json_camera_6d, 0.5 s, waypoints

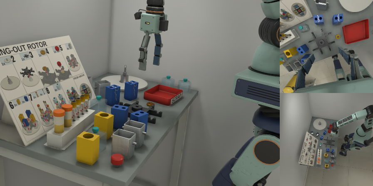R 38 -111 1112, -8 94 33, 50 -25 83, 98. Base. Camera 468, 9 -94 -33
{"arm": {"position": [0.038, -0.111, 1.112], "rotation": [-0.862, -0.233, 0.451, 0.501, -0.250, 0.829], "gripper": 0.098}, "base": [0.000, 0.000, 0.000]}

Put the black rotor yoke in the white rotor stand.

{"arm": {"position": [-0.010, 0.039, 1.151], "rotation": [-0.918, -0.205, 0.339, 0.386, -0.273, 0.881], "gripper": 0.098}, "base": [0.000, 0.000, 0.000]}
